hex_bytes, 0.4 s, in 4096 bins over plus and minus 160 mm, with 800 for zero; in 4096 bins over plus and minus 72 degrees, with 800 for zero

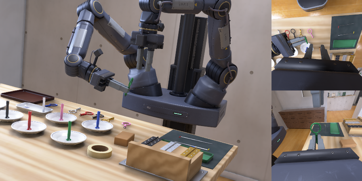R -3 287 1342, 93 25 -28, -29 0 -96, 6. L 51 193 1309, 0 100 0, 80 0 -59, 26. Camera 1223, 3 21 98, 99 -12 0

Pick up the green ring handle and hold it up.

91186A9EA66295E831FFF8007FF800800800800C30
